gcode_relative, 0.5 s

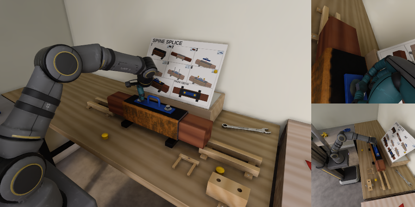R 597 71 952, 0 0 -100, 66 75 0, 7, tips 14 25 90, 15 51 90, 6 37 61. Base. Camera 18 -418 1348, 72 50 -48, 57 -82 -2

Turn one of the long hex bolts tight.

G91 G1 X-0.9 Y-1.2 Z2.0 A-0.3 B0.2 C-55.6 S0.0
M100 (thumb) 1.3 3.6 -0.9
M100 (index) 0.4 -3.1 0.0
M100 (middle) 0.1 0.1 -4.2
